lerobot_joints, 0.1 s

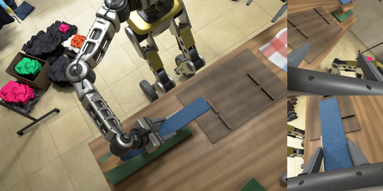R joints 83 63 -85 64 -43 85 -89, 499 -337 168, 4 76 -65, 100 -5 0, 57. L joints 2 58 16 116 -61 82 -29, 361 242 214, 17 -87 -46, -87 -35 35, 110. Torso joints 370. Base. Camera 705 -429 998, -40 11 -91, 57 81 -16
{"right_j1.pos": 83.1, "right_j2.pos": 63.1, "right_j3.pos": -84.7, "right_j4.pos": 64.0, "right_j5.pos": -43.2, "right_j6.pos": 85.5, "right_j7.pos": -89.2, "right_grip.pos": 52, "left_j1.pos": 1.6, "left_j2.pos": 58.1, "left_j3.pos": 16.2, "left_j4.pos": 116.5, "left_j5.pos": -60.6, "left_j6.pos": 82.0, "left_j7.pos": -29.1, "left_grip.pos": 100, "t1.pos": 369.7, "forward.pos": 0.0, "left.pos": 0.0, "turn_left.pos": 0.0}

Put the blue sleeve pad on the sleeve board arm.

{"right_j1.pos": 82.5, "right_j2.pos": 64.6, "right_j3.pos": -83.8, "right_j4.pos": 56.1, "right_j5.pos": -43.5, "right_j6.pos": 92.6, "right_j7.pos": -95.4, "right_grip.pos": 43, "left_j1.pos": 1.6, "left_j2.pos": 58.1, "left_j3.pos": 16.2, "left_j4.pos": 116.5, "left_j5.pos": -60.6, "left_j6.pos": 82.0, "left_j7.pos": -29.2, "left_grip.pos": 100, "t1.pos": 369.7, "forward.pos": 0.0, "left.pos": 0.0, "turn_left.pos": 0.0}
